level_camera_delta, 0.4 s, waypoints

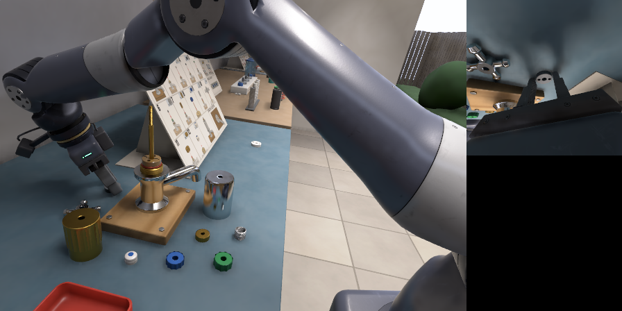R -217 318 502, 36 90 24, -55 0 83, 36. Camera 1194, 4 42 91, 99 -11 0

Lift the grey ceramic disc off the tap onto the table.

R499487501500500500508
